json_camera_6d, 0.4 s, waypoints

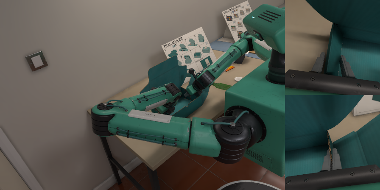R 269 -2 1297, -31 39 87, 76 -45 47, 2. L 110 107 1158, -12 57 81, 76 -48 45, 39. Base. Camera 1543, -17 -83 -53
{"right": {"position": [0.269, -0.002, 1.297], "rotation": [-0.574, -0.803, 0.160, 0.760, -0.449, 0.470], "gripper": 0.002}, "left": {"position": [0.110, 0.107, 1.158], "rotation": [-0.643, -0.668, 0.375, 0.756, -0.478, 0.446], "gripper": 0.039}, "base": [0.000, 0.000, 0.000]}

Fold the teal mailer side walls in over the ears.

{"right": {"position": [0.269, 0.001, 1.299], "rotation": [-0.572, -0.807, 0.146, 0.758, -0.451, 0.471], "gripper": 0.000}, "left": {"position": [0.104, 0.120, 1.159], "rotation": [-0.619, -0.701, 0.354, 0.766, -0.440, 0.468], "gripper": 0.015}, "base": [0.000, 0.000, 0.001]}
